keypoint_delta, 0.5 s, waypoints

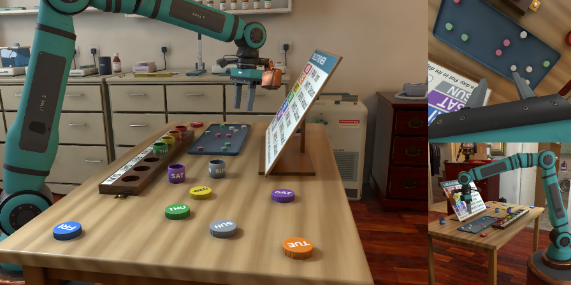R 89 230 1288, -11 99 -8, -54 1 84, 56. Camera 1091, -1 26 96, 100 3 0

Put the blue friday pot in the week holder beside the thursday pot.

R629509571495499496489498492
